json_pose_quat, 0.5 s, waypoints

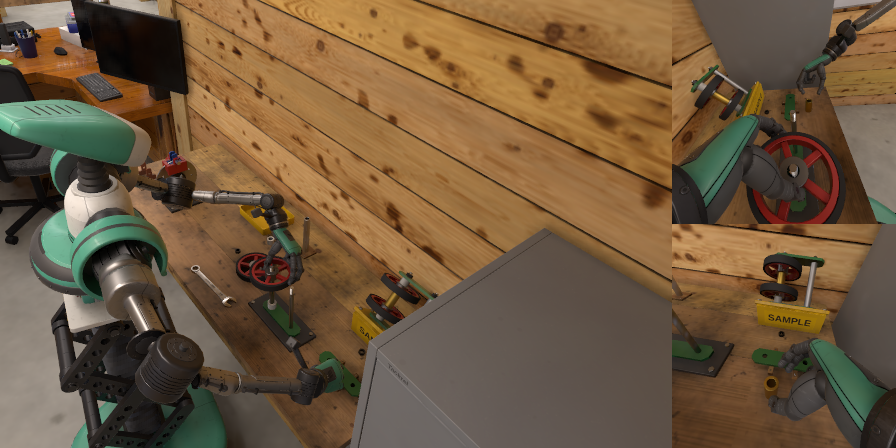R 415 -435 88, -1 50 -86, 100 1 -1, 44, tips 15 17 124, 24 76 125, 7 76 125, -10 40 66, -21 39 60. L 442 -125 175, -42 -25 -87, -50 86 0, 80, tips 14 3 125, 23 -93 126, 6 -92 125, -10 -43 56, -22 -42 51. Base. Camera -4 -1104 1218, 43 66 -62, 87 -49 7
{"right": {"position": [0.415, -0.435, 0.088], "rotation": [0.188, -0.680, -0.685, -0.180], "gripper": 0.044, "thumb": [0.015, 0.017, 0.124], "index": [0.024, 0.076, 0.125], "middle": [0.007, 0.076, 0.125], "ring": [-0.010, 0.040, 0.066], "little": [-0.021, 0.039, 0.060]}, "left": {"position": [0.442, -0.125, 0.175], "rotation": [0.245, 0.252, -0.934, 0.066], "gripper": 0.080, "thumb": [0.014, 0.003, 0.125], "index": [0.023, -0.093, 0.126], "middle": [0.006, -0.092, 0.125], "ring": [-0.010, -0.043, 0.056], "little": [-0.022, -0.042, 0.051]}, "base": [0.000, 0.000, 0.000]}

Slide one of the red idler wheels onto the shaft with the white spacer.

{"right": {"index": [0.024, 0.076, 0.126], "middle": [0.007, 0.077, 0.125], "ring": [-0.010, 0.041, 0.066], "little": [-0.021, 0.038, 0.060]}, "left": {"position": [0.443, -0.125, 0.096], "rotation": [0.245, 0.253, -0.934, 0.066], "gripper": 0.065, "thumb": [0.018, -0.051, 0.118], "index": [0.022, -0.066, 0.125], "middle": [0.005, -0.066, 0.121], "little": [-0.021, -0.042, 0.051]}}
